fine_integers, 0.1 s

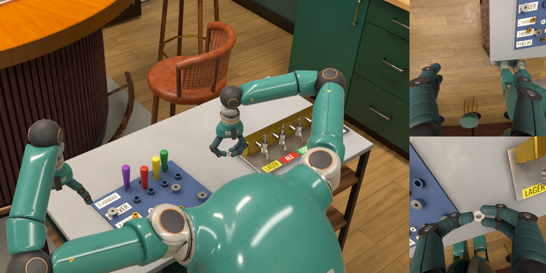R 452 -190 113, 0 -2 -100, -20 -98 2, 10, tips 0 -14 129, 12 13 130, -12 13 130. L 276 421 307, -1 -1 -100, 0 -100 1, 126, tips 0 75 145, 12 -74 147, -12 -74 147. Base. Camera -745 634 1335, 67 -41 -62, -50 -87 4
45240,-19043,11265,31090,-3160,-49,996,0,-1443,12876,1151,1256,13047,-1151,1270,13045,27603,42120,30696,31335,15,-86,12610,0,7514,14545,1152,-7406,14654,-1151,-7406,14654,0,0,0

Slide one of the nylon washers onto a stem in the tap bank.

46018,-24238,12665,30897,-3824,3,0,0,-1166,12737,1152,1038,12942,-1151,1098,12997,27622,42120,30726,31343,16,-82,12610,0,7514,14545,1151,-7406,14654,-1151,-7406,14654,-10,-1,1
